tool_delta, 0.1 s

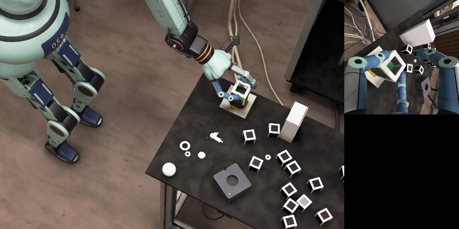R 241 1483 831, 75 57 -34, -14 -37 -92, 57, tips 0 -35 147, 35 21 147, -29 17 146. Base. Camera 1594, 2 90 45, 100 -2 0

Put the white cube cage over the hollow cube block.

R496498503500500500485t500505499i500500500m505493498 B500500500
